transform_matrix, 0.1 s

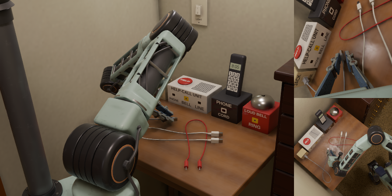R 429 470 32, 70 0 -71, -43 -80 -42, 18. Camera -122 -553 707, 37 81 -46, 89 -45 -7
matrix: 0.571 -0.427 0.702 0.429 -0.600 -0.800 0.001 0.470 0.561 -0.421 -0.713 0.032; gripper: 0.018

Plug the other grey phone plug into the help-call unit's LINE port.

matrix: 0.571 -0.427 0.701 0.430 -0.600 -0.800 0.001 0.472 0.561 -0.421 -0.713 0.031
